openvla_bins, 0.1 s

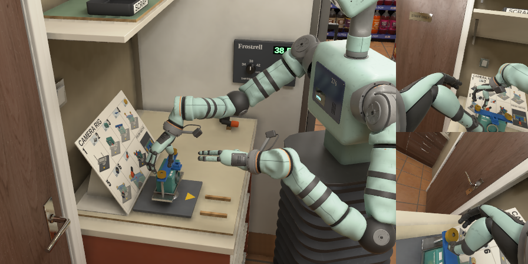R -115 112 1408, 1 88 48, -84 27 -48, 42, tips 12 12 104, 18 66 105, 3 66 106. L 54 67 1257, -42 2 91, 91 5 42, 81, tips 13 10 103, 18 -89 104, 3 -89 105. Base. Camera 952, -1 -88 -48

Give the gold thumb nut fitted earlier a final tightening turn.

128 129 129 128 108 117 132 128 128 128 128 128 128 128 128 128 128 128 128 128 128 128 255 128 128 128 128 128 128 128 128 128 128 128 128
